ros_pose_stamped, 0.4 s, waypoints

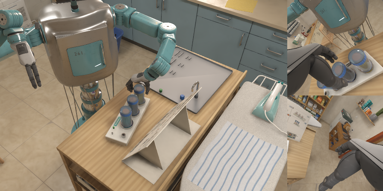R 442 -273 443, 0 0 -100, 100 0 0, 96, tips 15 -12 123, 21 106 124, 4 106 125. L 462 164 189, 0 -1 -100, 67 74 -1, 64, tips 15 -7 125, 24 -87 126, 7 -86 126. Base. Camera 1342 -221 1142, -63 29 -72, 43 90 0
right_pose: {position: {x: 0.4424, y: -0.2728, z: 0.4428}, orientation: {x: -0.706, y: -0.708, z: -0.001, w: 0.000}}
right_gripper: {position: 0.0960}
right_thumb: {thumb_x: 0.0150, thumb_y: -0.0120, thumb_z: 0.1231}
right_index: {index_x: 0.0212, index_y: 0.1056, index_z: 0.1243}
right_middle: {middle_x: 0.0040, middle_y: 0.1063, middle_z: 0.1253}
left_pose: {position: {x: 0.4616, y: 0.1639, z: 0.1886}, orientation: {x: -0.359, y: -0.933, z: 0.003, w: 0.000}}
left_gripper: {position: 0.0645}
left_thumb: {thumb_x: 0.0155, thumb_y: -0.0069, thumb_z: 0.1247}
left_index: {index_x: 0.0237, index_y: -0.0865, index_z: 0.1255}
left_middle: {middle_x: 0.0065, middle_y: -0.0862, middle_z: 0.1257}
base: {forward: 0.0000, left: 0.0000, turn_left: 0.000}

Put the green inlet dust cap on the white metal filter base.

right_pose: {position: {x: 0.4423, y: -0.2728, z: 0.4431}, orientation: {x: -0.706, y: -0.708, z: -0.001, w: 0.000}}
left_pose: {position: {x: 0.3805, y: 0.3064, z: 0.1597}, orientation: {x: -0.482, y: -0.876, z: 0.001, w: 0.000}}
left_gripper: {position: 0.0647}
left_thumb: {thumb_x: 0.0156, thumb_y: -0.0069, thumb_z: 0.1247}
left_index: {index_x: 0.0236, index_y: -0.0872, index_z: 0.1255}
left_middle: {middle_x: 0.0065, middle_y: -0.0865, middle_z: 0.1257}
base: {forward: 0.0000, left: 0.0001, turn_left: 0.000}
